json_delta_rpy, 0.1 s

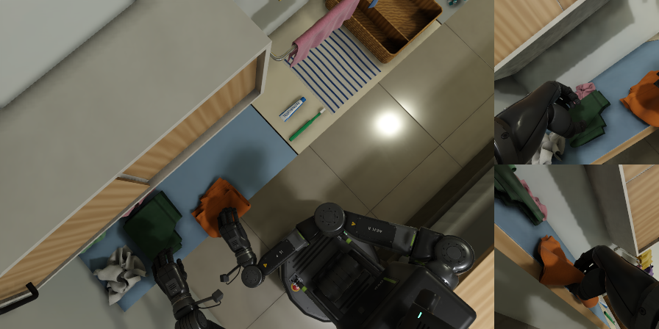R 569 141 28, 55 -43 -72, 79 -2 61, 20, tips 15 30 124, 21 65 125, 4 65 125, -12 64 122, -28 66 109. L 598 344 125, 44 -17 -88, -87 16 -47, 34, tips 14 -22 124, 21 -71 125, 4 -71 126, -13 -72 121, -28 -74 109. Base. Camera 551 66 1179, 8 -9 -99, -71 -70 0

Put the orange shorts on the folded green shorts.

{"right": {"position": {"x": -0.4, "y": -0.4, "z": -0.5}, "rotation": {"roll": -0.2, "pitch": 0.2, "yaw": 0.0}, "grip": 0.00, "thumb": {"thumb_x": 1.1, "thumb_y": 7.7, "thumb_z": -3.7}, "index": {"index_x": -0.5, "index_y": -4.6, "index_z": -1.7}, "middle": {"middle_x": 0.5, "middle_y": -2.3, "middle_z": -0.8}}, "left": {"grip": 0.35}}
